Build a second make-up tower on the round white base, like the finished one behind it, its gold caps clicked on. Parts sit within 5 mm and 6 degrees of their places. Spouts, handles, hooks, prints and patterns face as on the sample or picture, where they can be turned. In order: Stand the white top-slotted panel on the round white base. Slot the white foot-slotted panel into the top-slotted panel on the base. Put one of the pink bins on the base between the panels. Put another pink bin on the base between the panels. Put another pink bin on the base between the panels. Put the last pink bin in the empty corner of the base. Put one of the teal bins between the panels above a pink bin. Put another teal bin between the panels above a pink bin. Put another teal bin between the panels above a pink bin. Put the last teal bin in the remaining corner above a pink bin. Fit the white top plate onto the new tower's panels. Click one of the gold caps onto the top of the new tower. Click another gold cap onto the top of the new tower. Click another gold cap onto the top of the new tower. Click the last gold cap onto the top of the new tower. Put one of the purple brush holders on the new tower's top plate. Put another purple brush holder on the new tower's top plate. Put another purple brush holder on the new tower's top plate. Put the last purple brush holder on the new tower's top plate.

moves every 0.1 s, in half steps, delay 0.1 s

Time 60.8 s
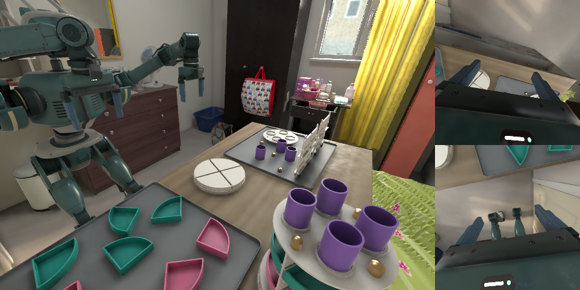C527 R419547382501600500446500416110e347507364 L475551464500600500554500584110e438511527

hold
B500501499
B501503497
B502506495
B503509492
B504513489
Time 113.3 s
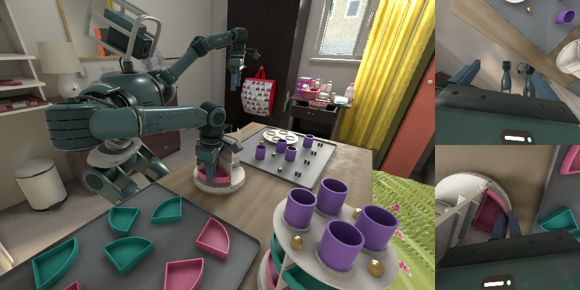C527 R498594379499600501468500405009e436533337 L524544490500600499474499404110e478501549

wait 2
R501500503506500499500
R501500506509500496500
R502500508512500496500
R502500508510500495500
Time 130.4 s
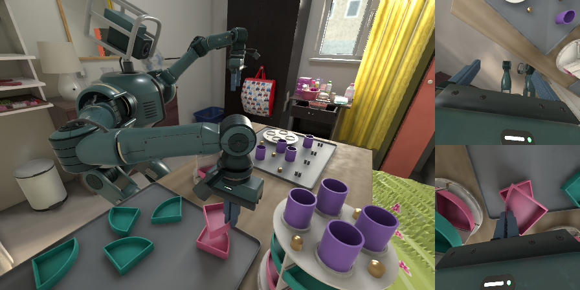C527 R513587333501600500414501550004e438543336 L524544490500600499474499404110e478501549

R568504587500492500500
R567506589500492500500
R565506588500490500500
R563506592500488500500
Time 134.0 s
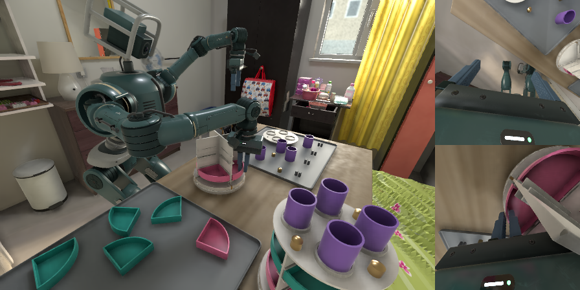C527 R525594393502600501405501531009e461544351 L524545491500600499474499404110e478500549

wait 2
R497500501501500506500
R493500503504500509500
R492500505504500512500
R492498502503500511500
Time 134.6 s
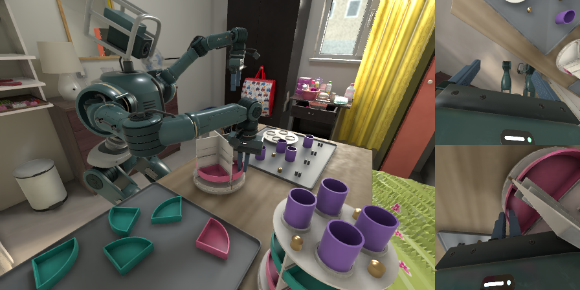C527 R525594393498600502405498531009e462544352 L524545491500600499474499404110e478500549

R496498500501500506500
R497500501
hold
hold
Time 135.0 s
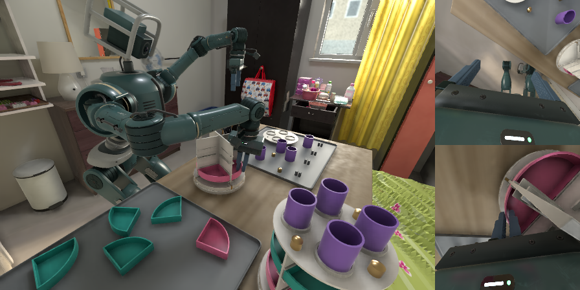C527 R523594393493600503405493531009e462544353 L524545490500600499474499404110e478500549

R504484498
R508466495500498500514
R513444494501492498500
R516432486501486498500
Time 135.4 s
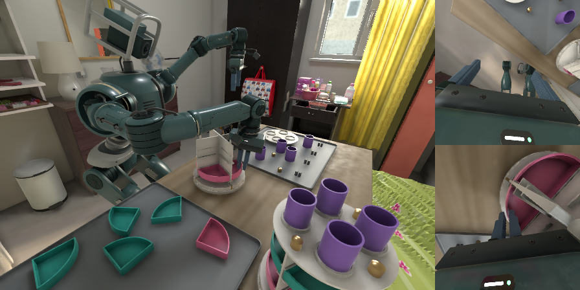C527 R524590393493600503405493531013e463542353 L524545490500600499474499404110e478500549

R519436467499480497500
R516454444499474497500
R508480423500470496500
R500502406500470496500
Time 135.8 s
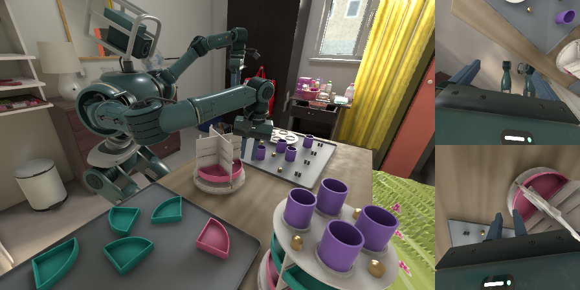C527 R528578386495600502402494517023e463538354 L524545491500600499474499404110e478500549

R486520402500470496500
R472530405499472497500
R463536408499474497500
R459540411499476497500
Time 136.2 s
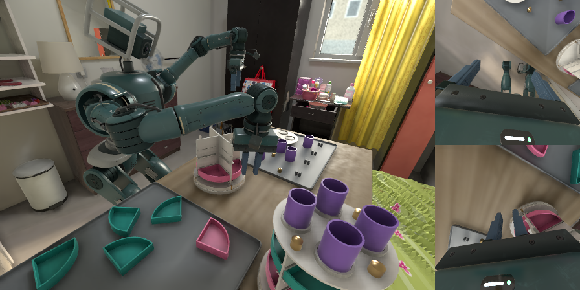C527 R525580366497600502400497495023e455540347 L524545490499600499474499404110e478500549

R459542415499478497500
R456542416499478497500
R457540421498476496500
R459538430498476496500
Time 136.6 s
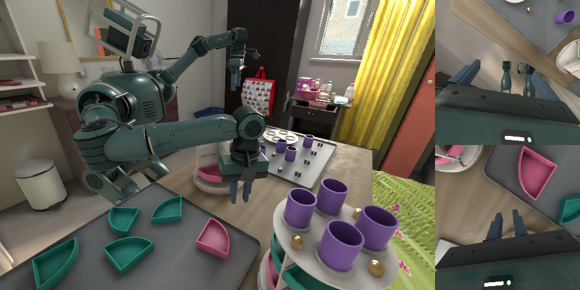C527 R516589347499600501402499478023e442545338 L524545491499600499474499404110e478500549

R470528450498482499500
R479518470500486500500
R490508486
hold
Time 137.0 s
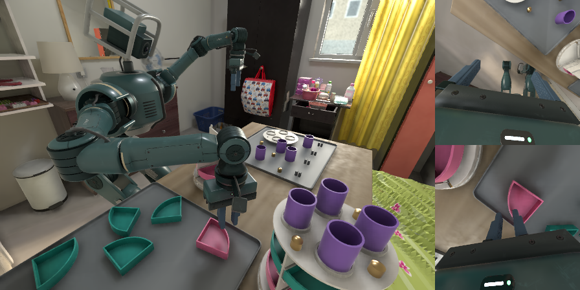C527 R509596336501600500407501464023e434547334 L524545491499600499474499404110e478500549

hold
hold
R500500500
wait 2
R500516500
R500530500e497502501
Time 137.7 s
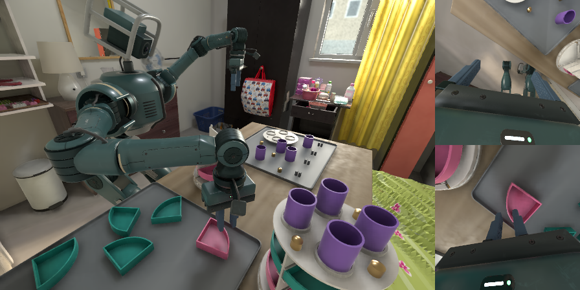C527 R509596335501600500407501463023e433547334 L524544491500600499474499404110e478500549

R498536499e496500500
R500530500498500499478e498504499
R499520502
R500508500500500500500
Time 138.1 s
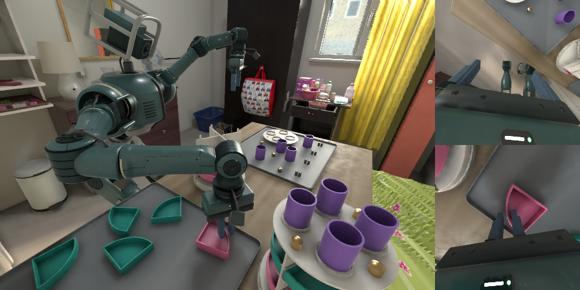C527 R509603335501600500407501463013e433548334 L524545491500600499474499404110e478501549

hold
hold
hold
R500484500
R502468501
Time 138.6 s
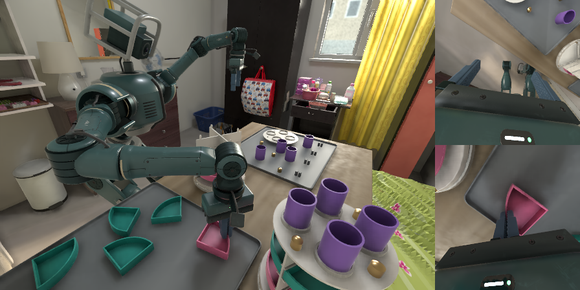C527 R509604335501600500407501463004e433548334 L524544490500600499474499404110e478501549

R506464506500498500500
R511470512500496500500
R521476527500492500500
R534478543500486500500
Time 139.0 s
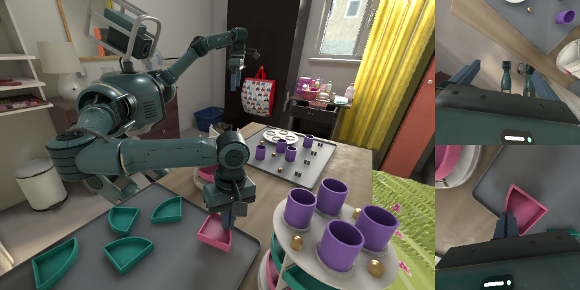C527 R510597336501600500408501462004e434547335 L524544491500600499474499404110e478501549

R549476561500480500500
R558472577500476500500
R558470584500474500500
R559472587500474500500
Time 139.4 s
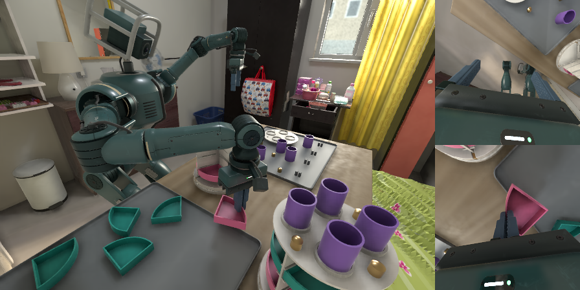C527 R520592349501600500414501450004e445545339 L524545490500600499474499404110e478501549

R558476588501474498500
R556478592501472498500
R551482591500472500500
R549486595500472500500
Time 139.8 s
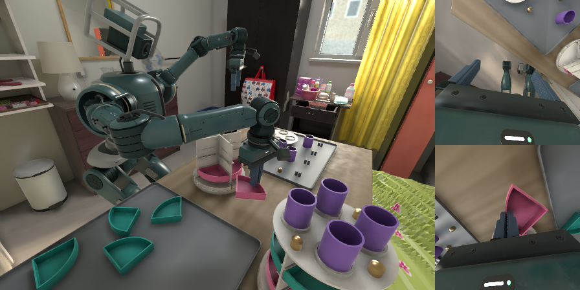C527 R532586368501600500425501434004e459542349 L524545491500600499474499404110e478501549

R544490599501472498500
R539494600499472497500e546486562
R531496602499474497500
R519498604500476500500
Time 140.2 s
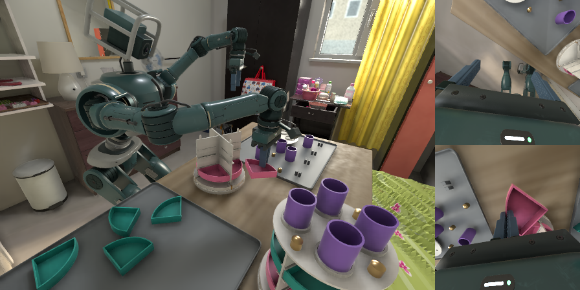C527 R541584389501600500441501419004e471540363 L524544490500600499474499404110e478501549

R507502606500478500500
R496506608501482498500
R481508606501486498500
R467510597500490500500
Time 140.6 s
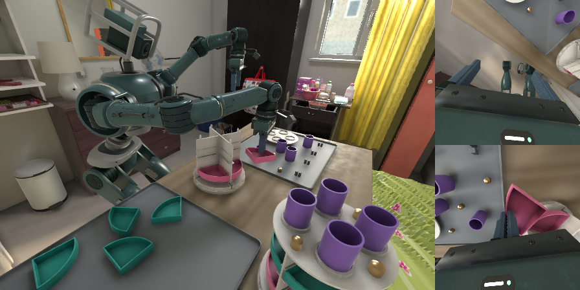C527 R543584412502600500455501411004e477539375 L524545491500600499474499404110e478501549

R453514591500492500500
R439516578502494501500
R427520544502492501500
R423524510502492501500
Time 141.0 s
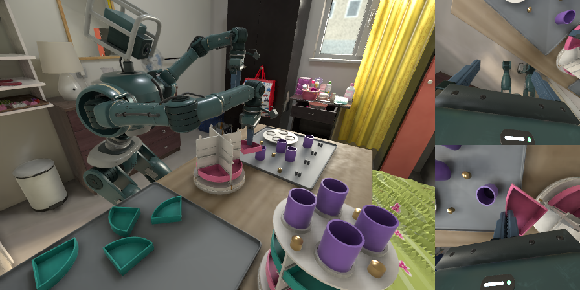C527 R534587431502600500461501408004e479540378 L524545491499600499474499404110e478501549

R423524475500492500500
R430522454499492502500
R449516454501494503500
R467512465501496503500
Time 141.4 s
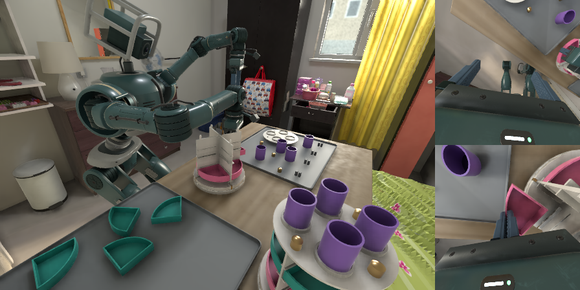C527 R518592429503600500467501406004e473543367 L524545490499600499474499404110e478501549

R486506482
hold
hold
hold
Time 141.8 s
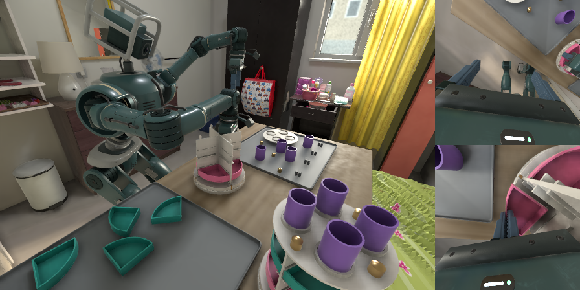C527 R513594424501600501468501405004e470544361 L524545491499600499474499404110e478501549

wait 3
R495500490500498500500
R489500479
R489502479500498500500
R492504486
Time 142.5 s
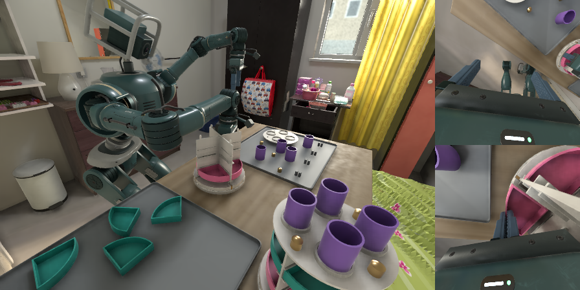C527 R512594422502600501469501405004e468544360 L524545491500600499474499404110e478501549

R496504491
hold
hold
hold
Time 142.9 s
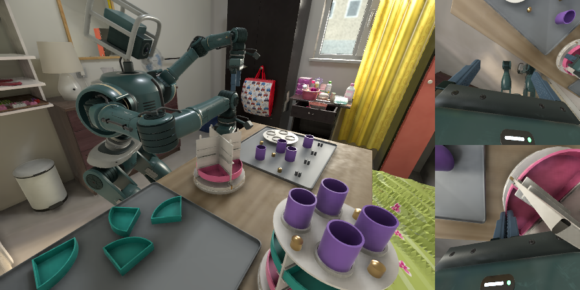C527 R511594420501600501470501405004e467545358 L524544491500600499474499404110e478501549

R500500500500500500510
R500500500500500500506
hold
hold
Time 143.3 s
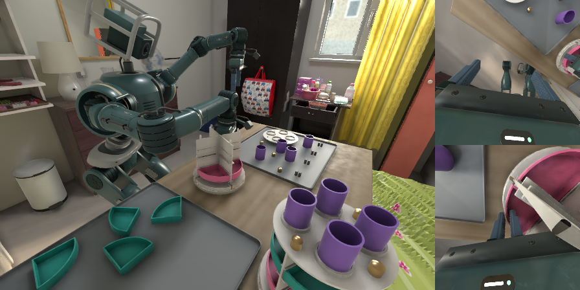C527 R511594419501600500470501405009e467545358 L524545491500600499474499404110e478501549

hold
hold
R499500497494500501500
R497500493491500504500
R497498493488500504500
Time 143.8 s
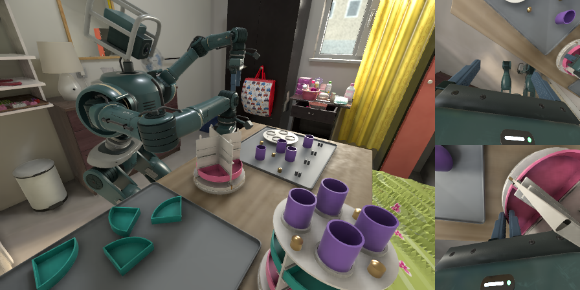C527 R511594419501600498470498405009e467544358 L524544490500600499474499404110e478501549

R498498492491500504500
R499500494494500501500
hold
R500500500
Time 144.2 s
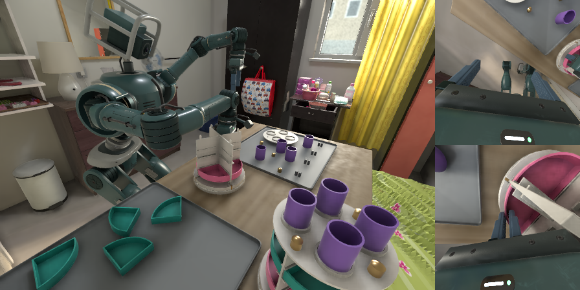C527 R511594418499600492470492405009e469543360 L524544491500600499474499404110e478501549

hold
R500496500
R501482503
R502464508500500500513
R496452514
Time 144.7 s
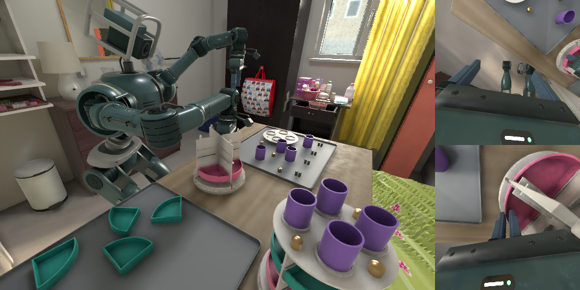C527 R511591418499600492470492405009e469543360 L524545490499600499474499404110e478501549

R487444520
R476430527e500454512
R465414533500502500500e493428515
R456408529e483414513
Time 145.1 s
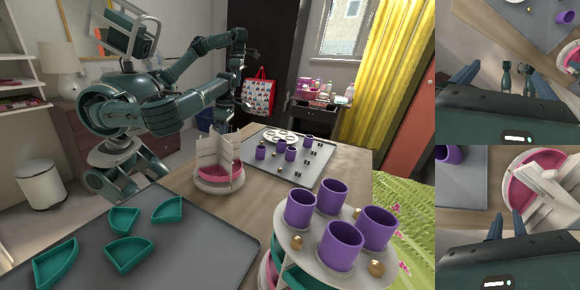C527 R507578423499600492470493405022e470536363 L524545490499600499474499404110e478501549

R448406522500504500500e476420508
R437422506502506501500e469444493
R431442485502508501500e455454474
R432480457501512498500e439472450
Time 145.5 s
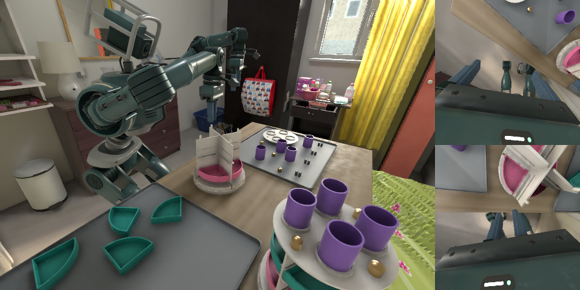C527 R495560426499600493466493406022e465520364 L524545491499600499474499404110e478501549

R434512435501514498500e434500432
R444540424502512501500e435530424
R453556421502512501500e434546425
R459566418502512501500e428556426
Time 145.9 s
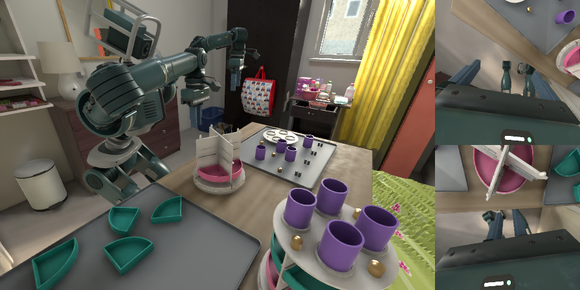C527 R482564412499600494458494409022e451519351 L524545490499600499474499404110e478501549

R462570417502510501500e423558435
R464570418500510500500e417560441
R462568417500510500500e407560449
R462564414501510498500
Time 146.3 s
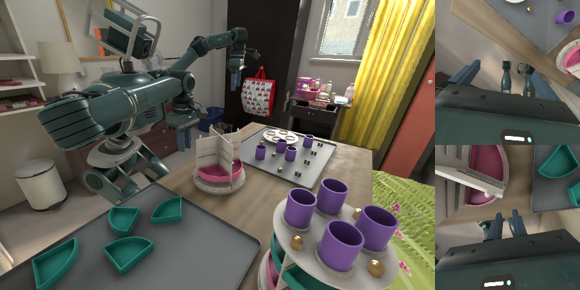C527 R474578395499600495451496413022e435531337 L524544490499600499474499404110e478501549

R460560413501510498500
R458556412500508500500
R457550411500508500500
R454542407500508500500
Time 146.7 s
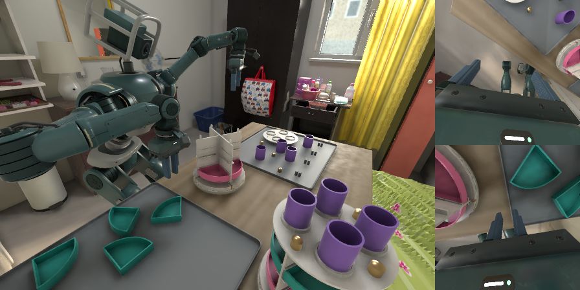C527 R465591376500600497445497417022e411544330 L524545490499600499474499404110e478501549

R449532404500508500500
R446514405
R442500404500504500500
R437488408500506500500
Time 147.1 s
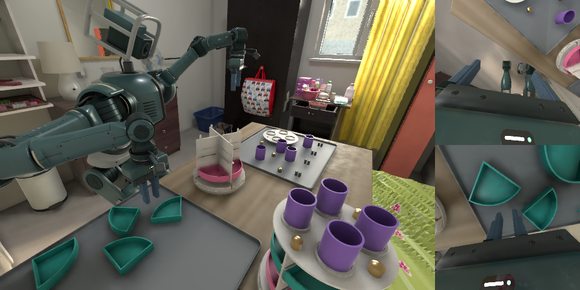C527 R454597356500600497441498419022e387553333 L524544490499600499474499404110e478501549

R432484417500508500500
R428492441502516501500e421500540
R432502465503522499500e428482542
R451508488503522499500e445480534
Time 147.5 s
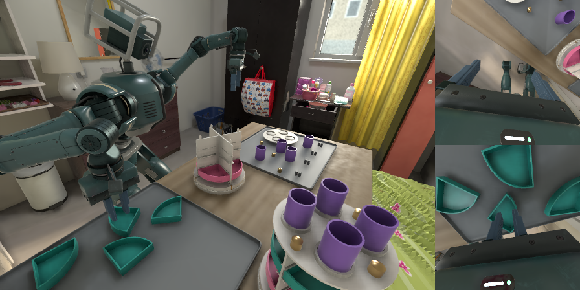C527 R440595340500600499434499425022e368557341 L524545490499600499474499404110e478501549

R470510502501516498500e466486524
R487508506500508500500
hold
hold
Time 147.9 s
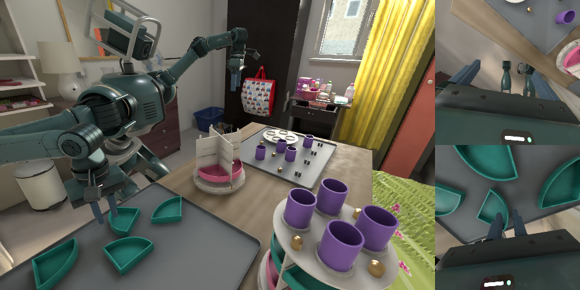C527 R434596340501600500427500432022e359554346 L524545491499600499474499403110e478501549

hold
R499500502
hold
hold
hold
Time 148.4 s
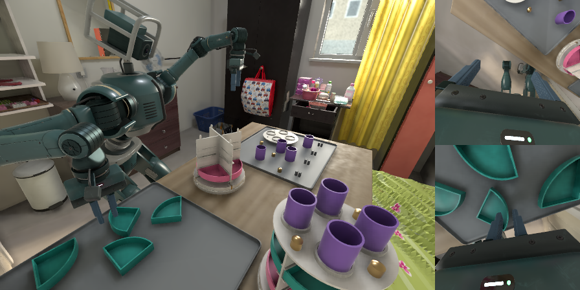C527 R434596340501600500427500432022e359554346 L524544491500600499474499404110e478501549

R500514500
R500528500
R500534500500502500500
R500532500500502500478
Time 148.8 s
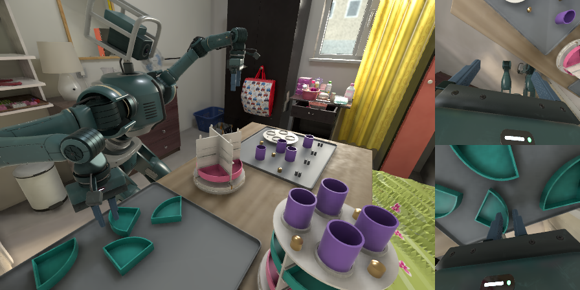C527 R434600340501600500427500432022e359553347 L524545490500600499474499404110e478501549

R500520500
R500508500
R500502500
hold
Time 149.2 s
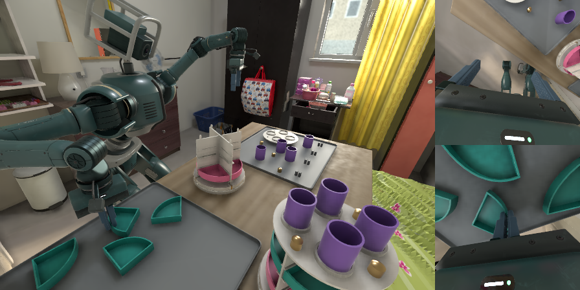C527 R434604340501600500426500432004e359553347 L524545491500600499474499404110e478501549

hold
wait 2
R500484500
R500468500
R505464503
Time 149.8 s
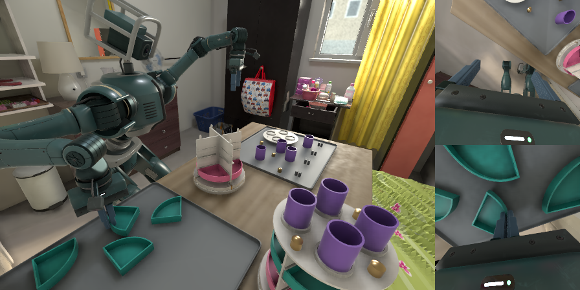C527 R434602340501600500426500432004e359553347 L524545490499600499474499404110e478501549

R513470506
R531478515500498500500e531504477
R552482523500494500500e551502464
R578486530500488500500
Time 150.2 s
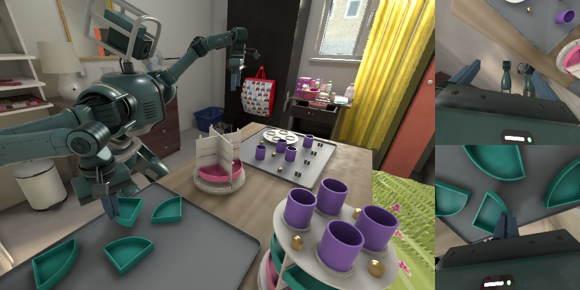C527 R438596343501600500427500431004e362553344 L524544490500600499474499404110e478501549

R596492532500482500500
R602498529500480500500
R606502527500476500500
R607500525501474498500
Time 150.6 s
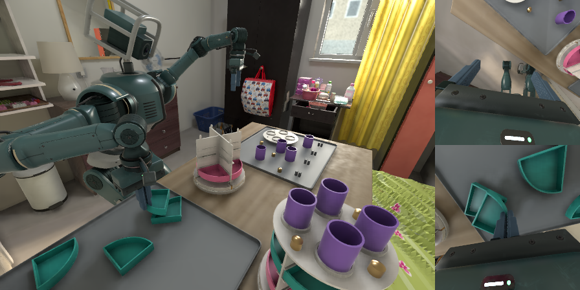C527 R459594349500600500437500423004e383550334 L524545491500600499474499404110e478501549

R603494527501474498500
R597478533499476497500
R586462540498478499500e599482503
R567442547498480499500
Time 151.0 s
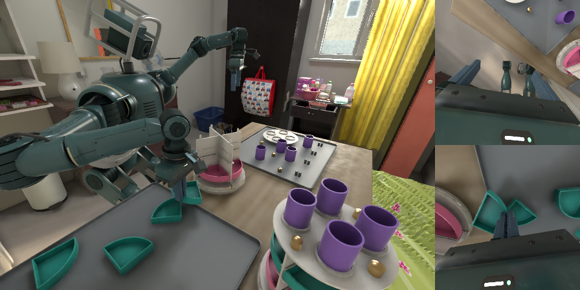C527 R480591356501600500452500412004e407549330 L524544490500600499474499404110e478501549

R553430555500482500500
R549440561500484500500
R548458566500486500500
R539478555500490500500
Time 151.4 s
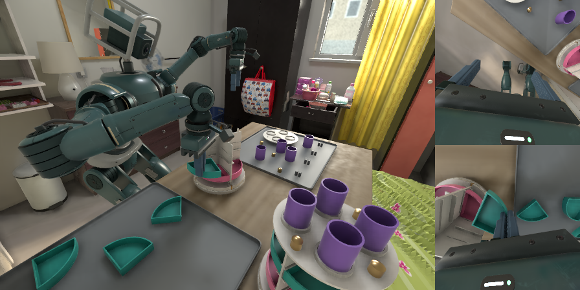C527 R492578368500600499464500407004e426544332 L524545491500600499474499404110e478501549

R526490538501492498500
R513496517
hold
hold
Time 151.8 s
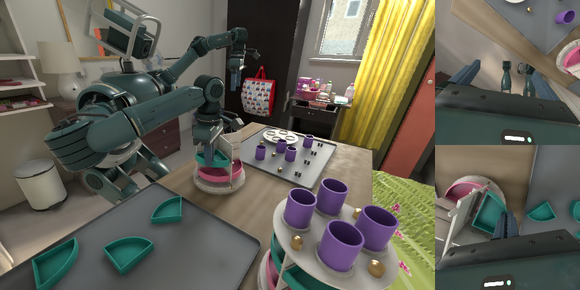C527 R497576375501600500469500405004e435542335 L524545491500600499474499404110e478501549

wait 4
R503502511
R506504520
R507504523
R505504515
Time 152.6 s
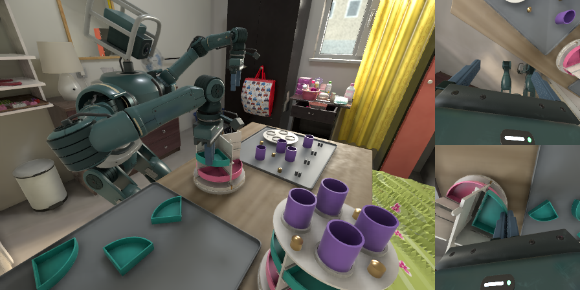C527 R497577377501600500469500405004e437542336 L524544490500600499474499404110e478501549

R502504508
hold
hold
hold
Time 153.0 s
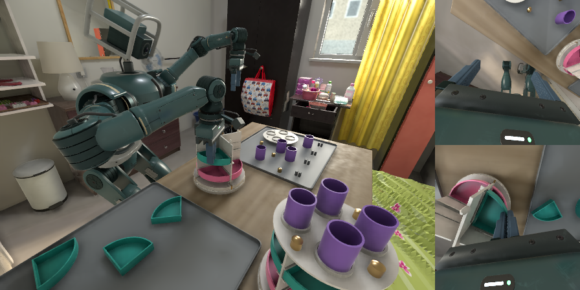C527 R498577379501600500469500405004e438542336 L524545491500600499474499404110e478501549

R500500500500500500510
R500500500500500500506
hold
hold
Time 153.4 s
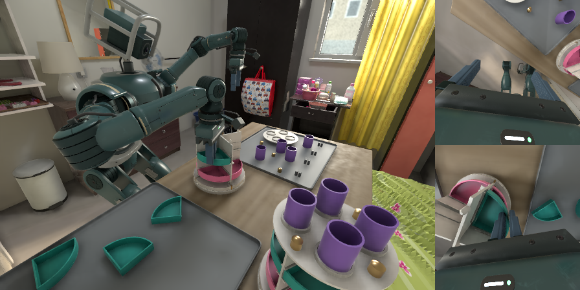C527 R498577379501600500469500405009e438542336 L524545491500600499474499404110e478501549

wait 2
R503500507
R504500512e505490503
R504500509e505492503
hold
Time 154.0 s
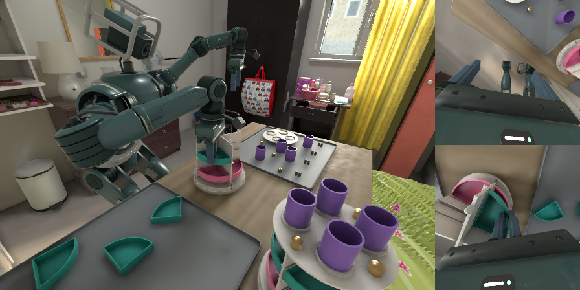C527 R499577381501600500469500405009e439541337 L524545491499600499474499404110e478501549

hold
R499484497
R497470493500500500514
R496468491500502500500
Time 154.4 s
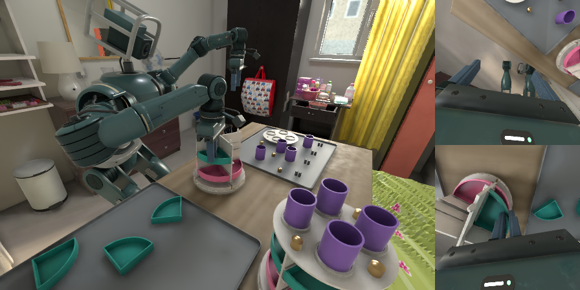C527 R498575380501600500469500405009e439540337 L524544490499600499474499404110e478501549

R493474484500506500500
R487484468500512500500
R480496450500520500500
R475524435500528500500
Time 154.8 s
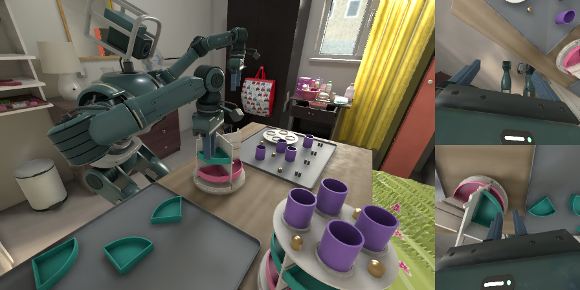C527 R496570375501600500463500407023e437539336 L524545491499600499474499404110e478501549

R470550427500530500500
R471570430500530500500
R470576434500528500500
R462574436499528502500
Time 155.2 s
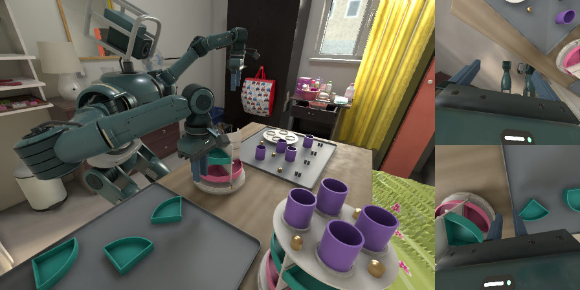C527 R490582360501600500443501418023e424544332 L524544490500600499474499404110e478501549

R451564436499532502500
R439550436500534500500
R429534436500536500500
R421518438500536500500
